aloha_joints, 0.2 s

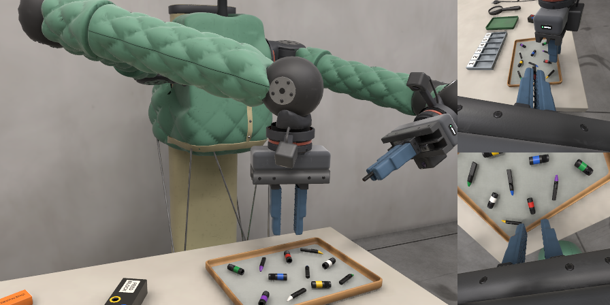R joints 106 38 -116 83 -75 76 62, 913 -262 49, 0 1 -100, -38 -93 -1, 22. L joints 78 22 -75 73 123 -48 105, 957 -130 132, 7 -90 -42, -94 8 -34, 4. Torso joints 522. Camera 1434 -595 311, -89 40 -23, 41 91 0
[1.367, 0.381, -1.301, 1.278, 2.138, -0.829, 1.838, 0.04, 1.847, 0.661, -2.020, 1.440, -1.315, 1.321, 1.087, 0.20, 0.522]

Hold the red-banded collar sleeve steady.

[1.367, 0.381, -1.301, 1.278, 2.138, -0.829, 1.838, 0.00, 1.840, 0.658, -2.020, 1.429, -1.316, 1.318, 1.079, 0.20, 0.522]
